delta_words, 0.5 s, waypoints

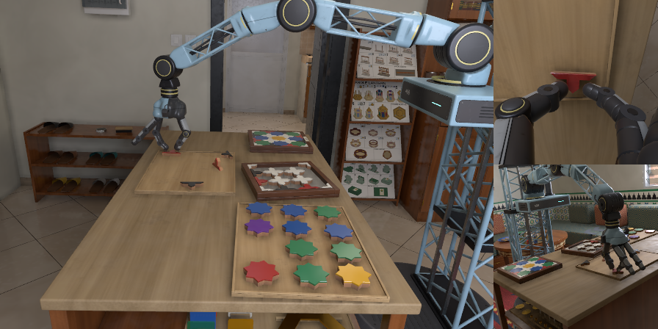R -261 419 1324, 0 100 -1, -100 0 4, 19, tips 0 -23 176, 30 125 157, 0 20 179, -30 125 157. Base. Camera 466, 1 34 94, 100 -4 0

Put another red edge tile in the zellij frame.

R down 8 away 1 tipaway 0 close 18t500506500i500500500m500489500r500500500 B500500500
